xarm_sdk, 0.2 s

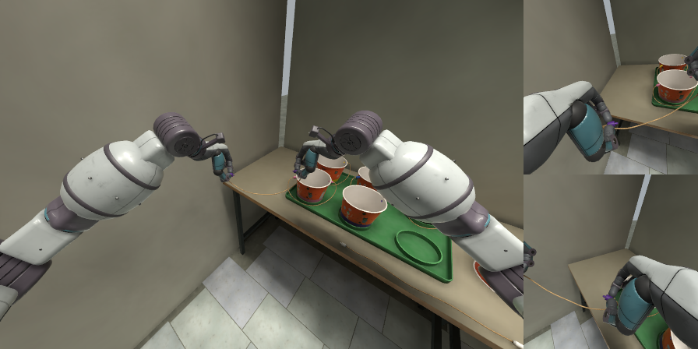R 740 -129 1058, 0 38 -93, 100 -2 -1, 0, tips 26 44 133, 28 68 135, 9 56 79. L 739 119 1046, 0 -29 -96, -100 2 -1, 0, tips 24 -43 133, 28 -68 135, 9 -56 79. Base. Head 0 35. Camera 222 2 1415, 82 0 -57, 0 -100 0
right.set_servo_cartesian([740.4, -128.5, 1057.9, -179.5, -22.2, 88.5])
right.set_gripper_position(0)
right.move_thumb(25.5, 44.2, 132.9)
right.move_index(28.4, 68.3, 135.5)
right.move_middle(8.5, 55.7, 78.9)
left.set_servo_cartesian([738.5, 119.1, 1046.0, -179.5, -16.9, -91.6])
left.set_gripper_position(0)
left.move_thumb(23.8, -42.9, 132.9)
left.move_index(27.5, -68.1, 134.5)
left.move_middle(9.1, -55.6, 79.1)
base.move(0.0, 0.0, 0.0)
head.move(0.1, 35.0)

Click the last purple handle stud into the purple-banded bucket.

right.set_servo_cartesian([739.5, -128.3, 1044.6, -180.1, -19.7, 89.7])
right.set_gripper_position(4)
right.move_thumb(26.2, 52.3, 128.9)
right.move_index(28.7, 60.5, 131.6)
right.move_middle(8.5, 55.0, 79.5)
left.set_servo_cartesian([737.5, 126.4, 1044.2, -180.0, -19.4, -89.9])
left.move_thumb(25.3, -51.6, 128.8)
left.move_index(28.4, -60.9, 130.8)
left.move_middle(9.1, -55.7, 79.2)
base.move(0.0, -0.1, 0.0)
